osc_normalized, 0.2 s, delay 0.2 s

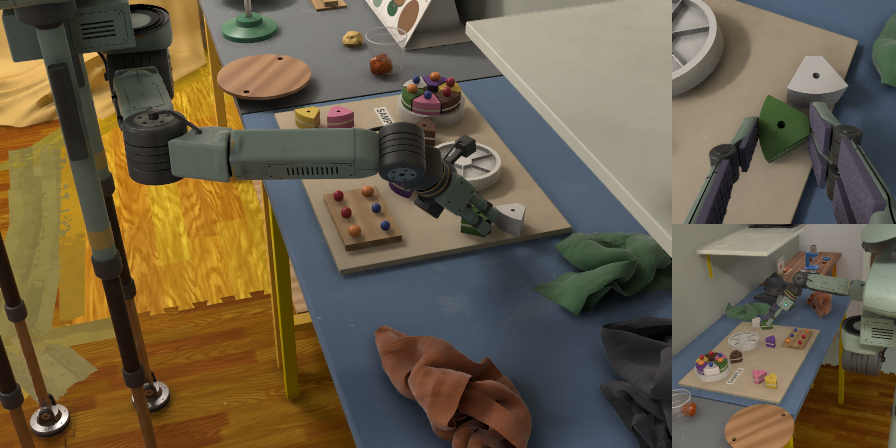R 720 -419 52, 61 28 -74, 41 -91 0, 41. Base. Camera 229 -1541 911, 18 79 -59, 97 -24 -3

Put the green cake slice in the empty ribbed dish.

[-0.003, -0.001, 0.075, 0.000, 0.000, 0.000, 0.45, 0.000, 0.000, 0.000]
